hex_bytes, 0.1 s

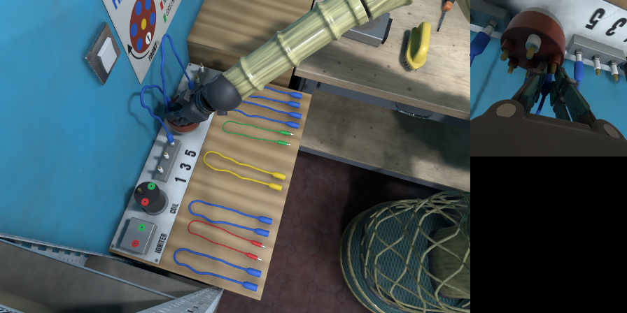R -153 822 442, -61 78 16, -28 -2 -96, 17. Camera 953, 2 93 36, 100 -2 0

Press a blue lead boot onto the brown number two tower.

800801800800800800B6C
